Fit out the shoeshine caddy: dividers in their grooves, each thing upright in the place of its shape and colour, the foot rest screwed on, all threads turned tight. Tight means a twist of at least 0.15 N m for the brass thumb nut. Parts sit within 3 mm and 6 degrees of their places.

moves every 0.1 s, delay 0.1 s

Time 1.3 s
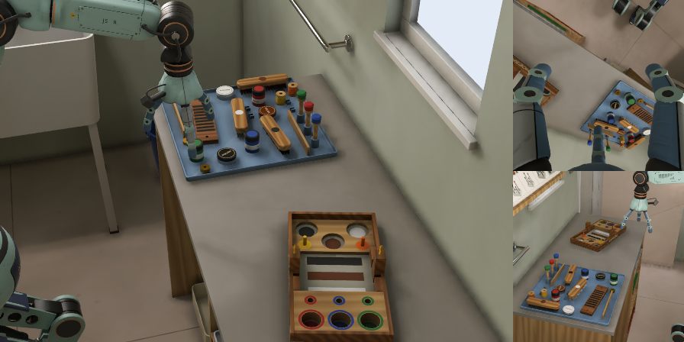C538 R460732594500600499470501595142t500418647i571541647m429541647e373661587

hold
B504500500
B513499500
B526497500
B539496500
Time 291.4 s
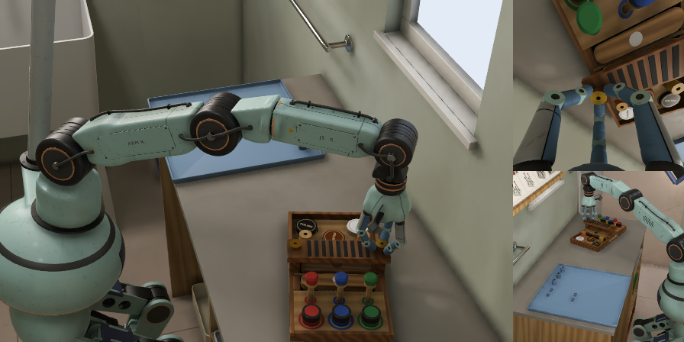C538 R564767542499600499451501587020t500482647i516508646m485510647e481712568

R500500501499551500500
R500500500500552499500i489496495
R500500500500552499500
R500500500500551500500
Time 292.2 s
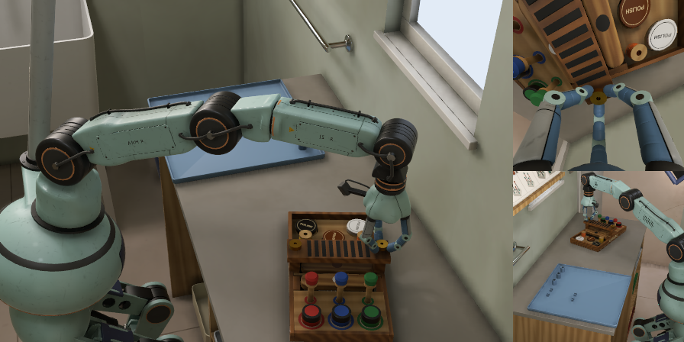C538 R564767542499600499586501550020t500483647i516508646m484510646e481711569

R500500499500552500500
R501500499500552500500
R500500499500552500500
R500500499500552499500
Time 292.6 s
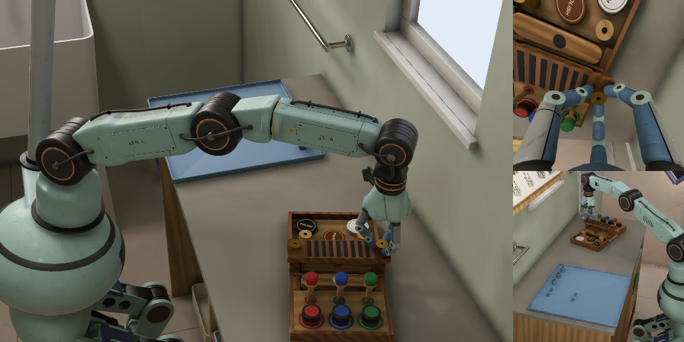C538 R564767543499600499597501474020t500483647i515509646m484510646e481712569

R500500499499551499500m510490494
R499500499499552500500
R499500499500552500500
R499500499500552500500
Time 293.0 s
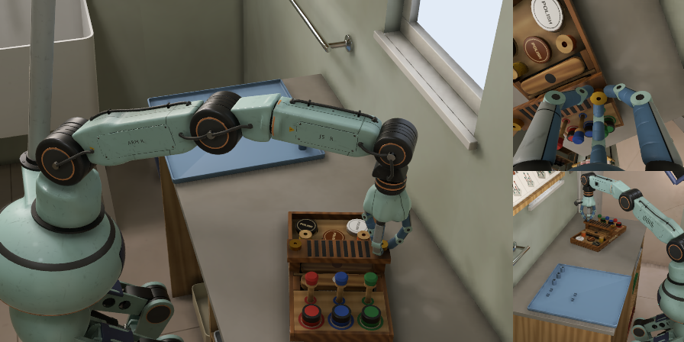C538 R564767543499600498550499414020t500483647i515509646m484510646e481711569

R499500499500551500500
R499500499500552499500
R499500499499552499500
R499500500500551500500
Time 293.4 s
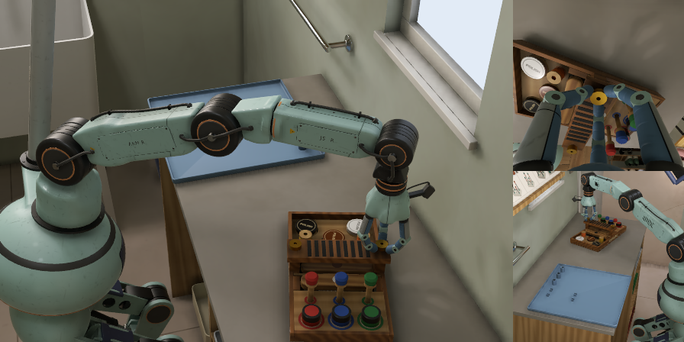C538 R564767542500600499474499403020t500483647i515509646m484509646e481711568

R499500500500552500500
R499500500500552500500
R499500500500551500500
R499500500500552500500
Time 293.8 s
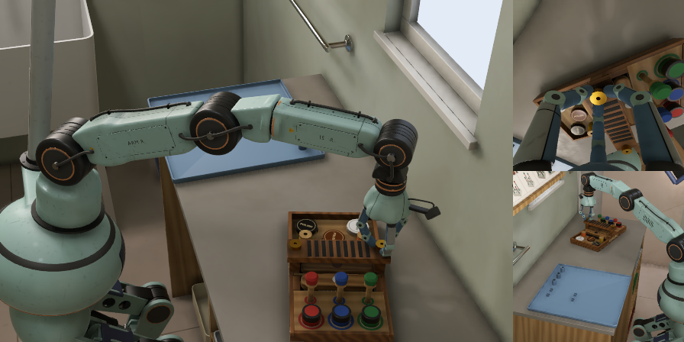C538 R564767542500600499414499450020t500483647i515509646m484509646e481711568

R499500501500549500500
R499500501500529500500
R499500501500510500500
hold
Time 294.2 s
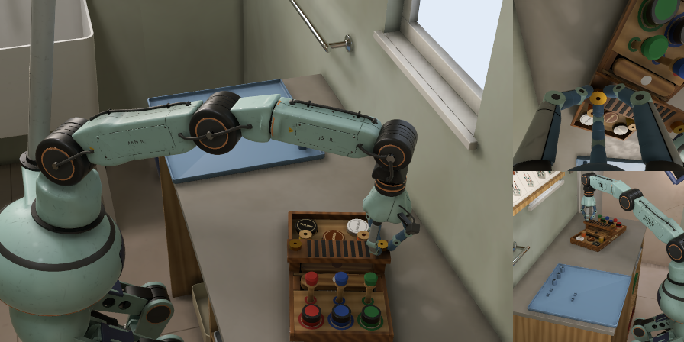C538 R564767542500600499401500512020t500482647i515509646m484509646e481711568

R500500501
hold
hold
R500500501500498501500t500507497i492498496m508493495
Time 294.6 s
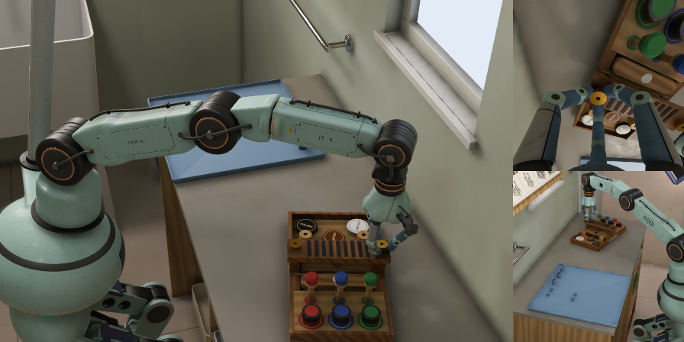C538 R564767542500600499401500514020t500482647i515509646m484509646e481711569

R500500501500494501500t500502499i497499499m503498499
R500500501500483500500t500499500i501500500m499501500
R499500501500471500500t500497500i503501500m497502500
R500500501500459500500t500496500i504502500m496502500
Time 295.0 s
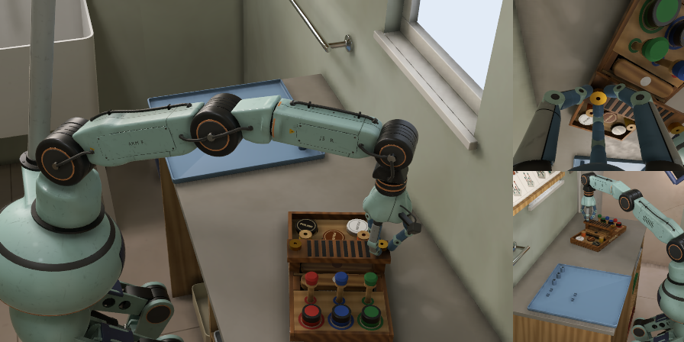C538 R564767542500600499400500502022t500481647i516509646m483509647e481712568

R500500500500451500500m497501500
R500499500500447500500t500498500m499501500
R500499500500448501500
R500500500500447501500
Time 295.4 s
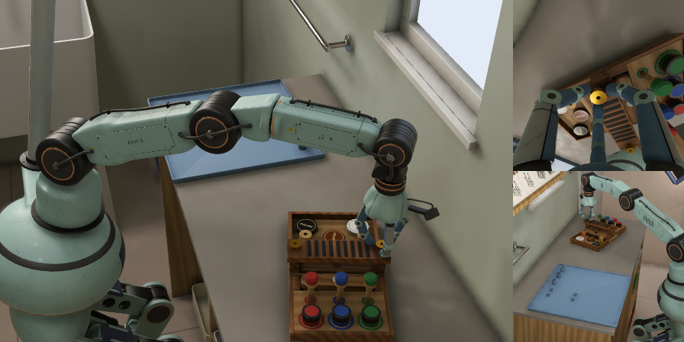C538 R564767542500600499422499437029t500477647i519511646m480511647e481711569

R500501500500447500500
R500500500501447500500
R500499500501447501500
R500500499500447501500
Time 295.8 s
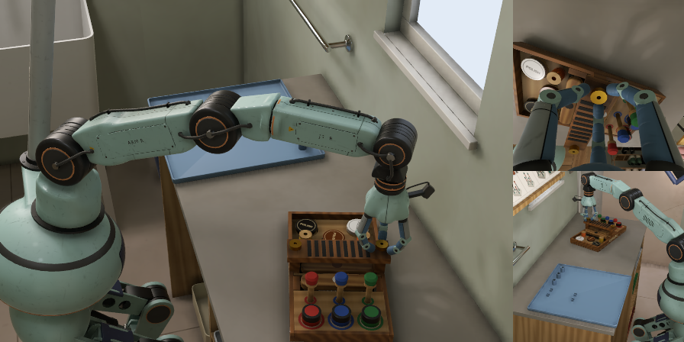C538 R564767542500600499491499400030t500477647i519511647m480511647e481711569

R500500499500448500500
R500499500500448500500
R500500500500447500500
R500500500500446501500
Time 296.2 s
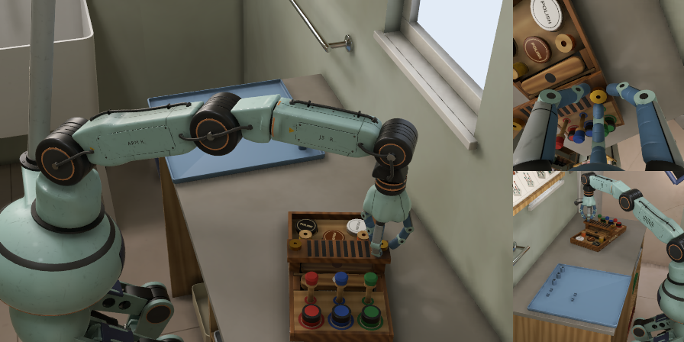C538 R564767542500600499565499424030t500477647i519511647m480511647e481712568

R500500500500447501500
R500501500501447501500
R500500500501447500500
R500500500500448500500
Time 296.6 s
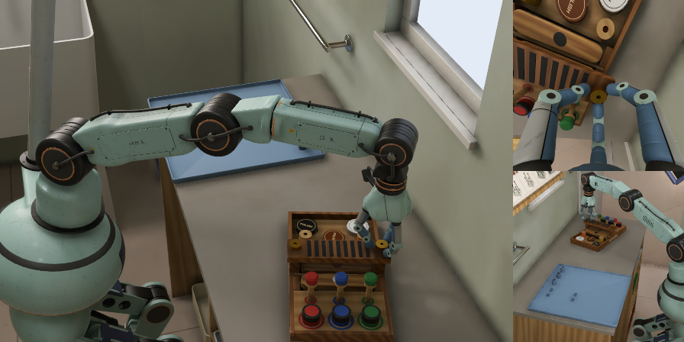C538 R564767542499600499600501495030t500477647i519511647m480511647e481712568

R500499500500447500500
R500500500500447501500
R500500500500447500500
R500500500500447500500
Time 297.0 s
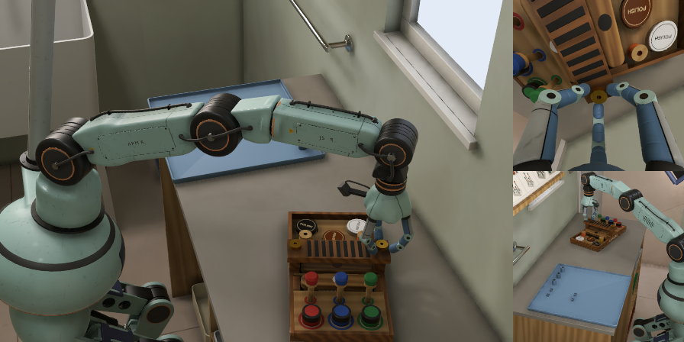C538 R564767542499600499573501568030t500477647i519511647m480511647e481712568

R499500500500447500500
R500501500500447501500
R500500500500447501500
R500500500500447500500
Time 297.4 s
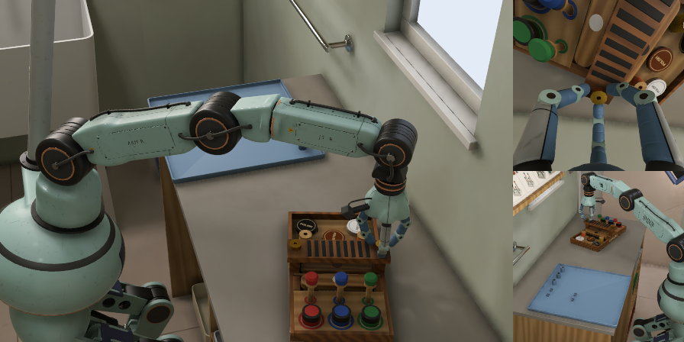C538 R564767542499600499502501600030t500477647i519511647m480511647e481712568

R500499500500448500500
R500500500500447500500
R501501500500451500500
R500500500500469500500
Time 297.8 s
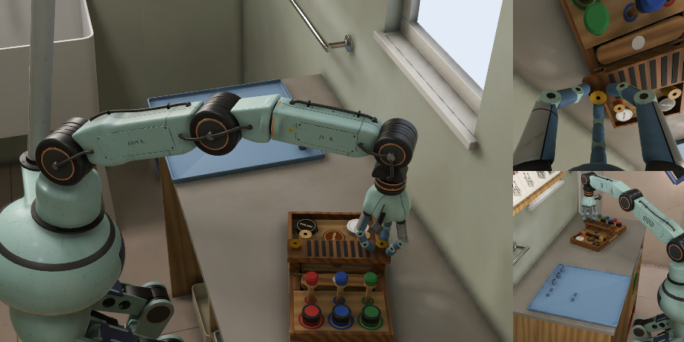C538 R564767542500600499429501571030t500477647i519511647m480511647e481711568

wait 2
R500500500500500500500
hold
Rt500506500i496498500m504498500
R500500500500501500500
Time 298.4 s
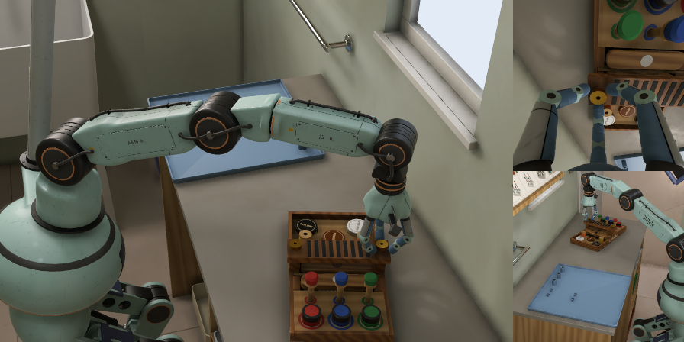C538 R564767542500600499412500548030t500477647i519511647m480511647e481711569

R500500500500503500500t500506500i496498500m504498500
R500500500500507500500t500501499i496497500m501500500
R500500500500513500500t500503498i498499499m502498499
R500500500500524500500t500507497i494497497m506495497
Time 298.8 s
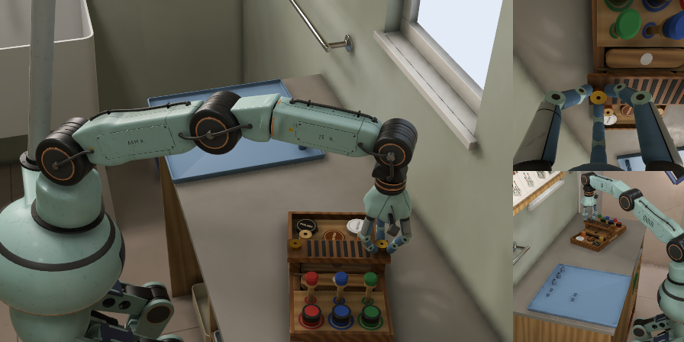C538 R564767542500600499415501553023t500481648i516509647m483511647e481711569

R500500500500535500500t500509497i492497496m509494496
R500500500500544500500
R500500501500549500500t500508497i491496496m509494496
R500500501500551500500t500509496i489496495m509493495
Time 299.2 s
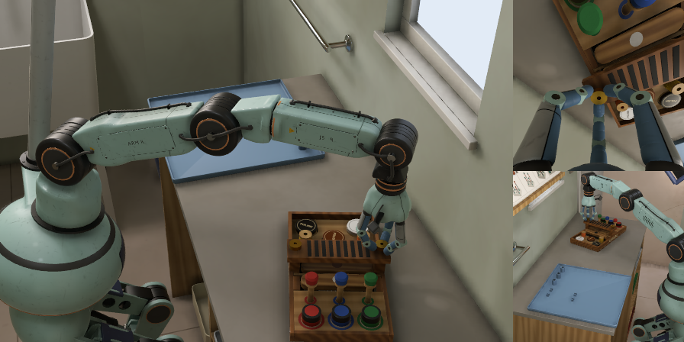C538 R564767542499600499451501587020t500483647i516508646m484510647e481712568

R500500501500552500500i488495494m510492494
R500500500500552499500i488496494
R500500500500552499500
R500500500500552500500m509492495
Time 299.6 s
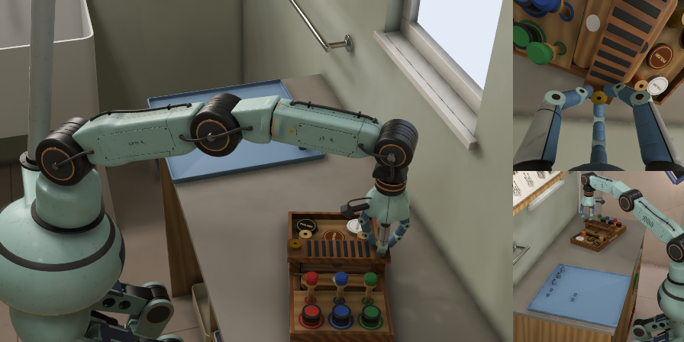C538 R564767542500600499526501597020t500483647i516508646m485510646e481711568

R501500500500551500500
R501500500500551500500
R500500500500552500500
R501500500499552500500
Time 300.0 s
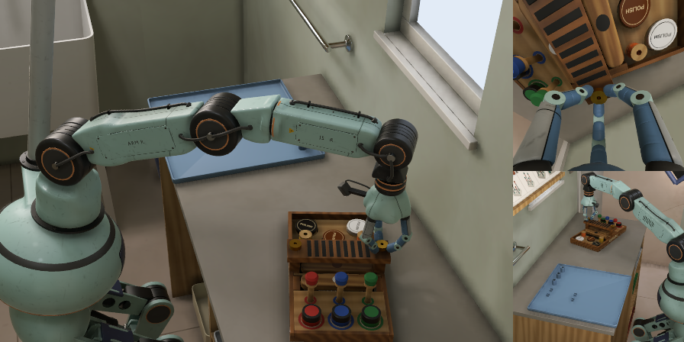C538 R564767542499600499587501550020t500482647i516508646m484510646e481712568

R501500499499552499500
R501500499500552499500
R500500499500551499500
R500500499500552500500
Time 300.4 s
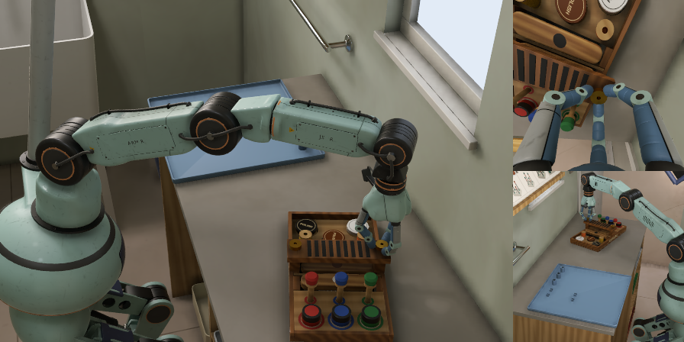C538 R564767543499600499597500475020t500482647i516508646m484509646e481712568

R500500499500552500500
R500500499499552499500i488497495
R500499499499552499500
R500500499500552500500
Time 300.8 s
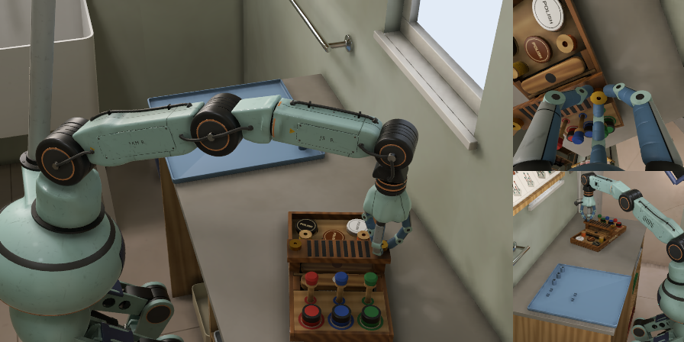C538 R564767543499600499551499414020t500482647i516508646m484509646e481711569

R500500498500551500500
R499500498500552500500
R499500499499552499500
R499500499499552500500
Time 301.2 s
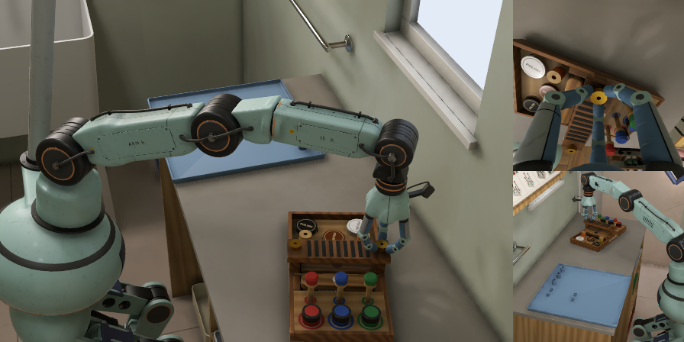C538 R564767543499600499475499403020t500482647i515508646m484509646e481712568

R499500499500551500500
R499500499500552500500
R499499499499552500500
R499500500499551500500
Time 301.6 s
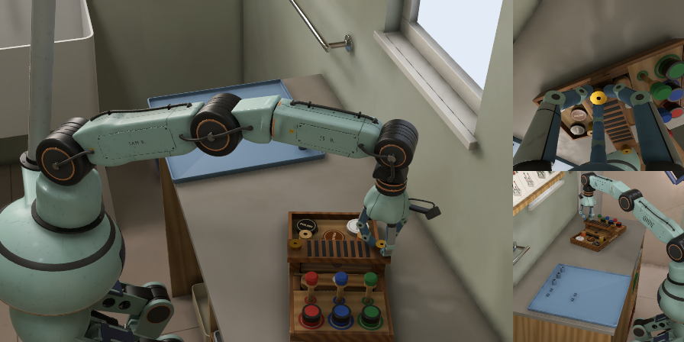C538 R564767542500600499414499449020t500482647i515508646m484509646e481712568

R499500500500548500500
R499500500500530500500
R499500500500510500500
hold
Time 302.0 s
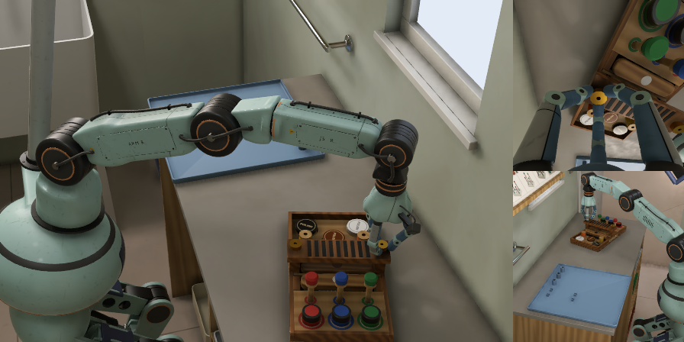C538 R564768542500600499401500511020t500482647i515508646m484509646e481712568

hold
R499500500500498500500t500507497i491498496m508495496
R499499500500495500500t500502499i497499499m503498499
R499499500500484501500t500499500i501500500m499501500
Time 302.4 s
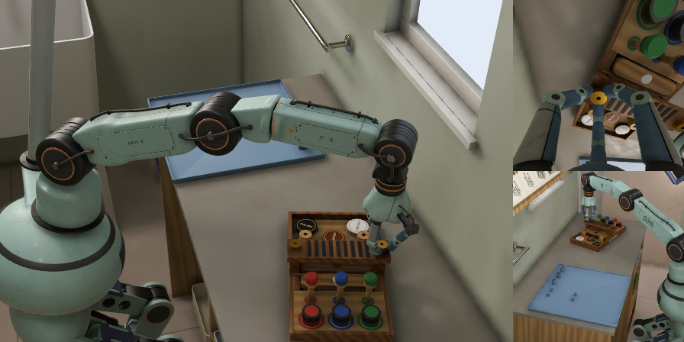C538 R564767542500600499401500512020t500482647i515508646m483509646e481711568

R500500500500471501500t500497500i503502500m497502500
R500500501500459500500t500496500i504502500m497503500
R500499501500451500500
R500499500500448500500m500501500
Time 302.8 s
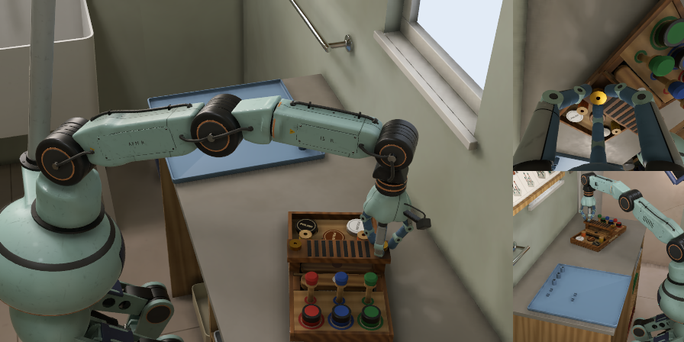C538 R564767542499600499404499472026t500479647i517510646m481510647e481712568

R500501500500447500500i501501500
R500500500500447501500
R500500500500447501500
R500501500501447500500
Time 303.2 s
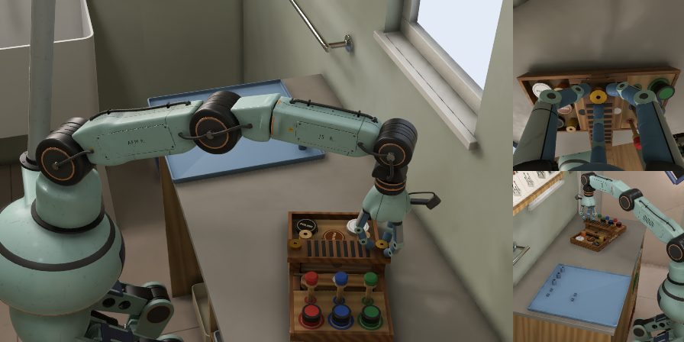C538 R564767542500600498453498412030t500477647i519511646m480512647e481711569

R500499500501447500500
R500499500500448501500t500500499
R500500500500448501500
R500501500500447500500
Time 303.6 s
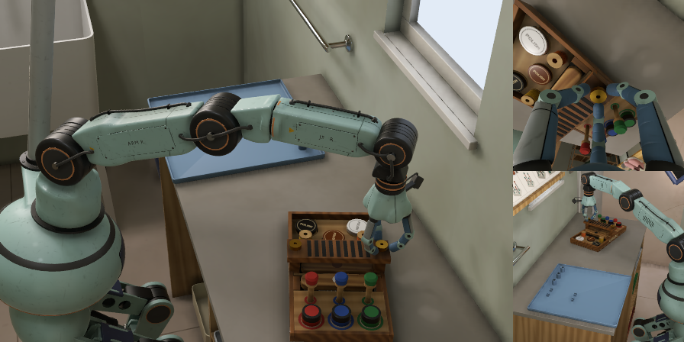C538 R564767542499600499531499405030t500477647i520511646m480512647e481712568

R500500500500447500500
R500499500500447501500
R500500500500447501500
R500501500501447500500
